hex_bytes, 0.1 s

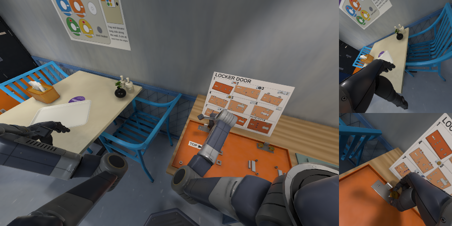R 249 627 472, 0 100 0, 18 0 98, 9, tips 16 30 124, 16 63 125, 7 45 63, -10 43 55, -22 41 51. L -424 444 260, 0 100 0, 19 0 -98, 96, tips 15 12 123, 21 -106 124, 4 -106 125, -13 -107 122, -28 -104 102. Base. Camera 667, 0 73 68, 100 0 0

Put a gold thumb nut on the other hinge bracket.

8077FF815800800800FFF800800800800800800800800800800800800800800800800800800800800800000800800800800800800800800800800800800800800800800800800
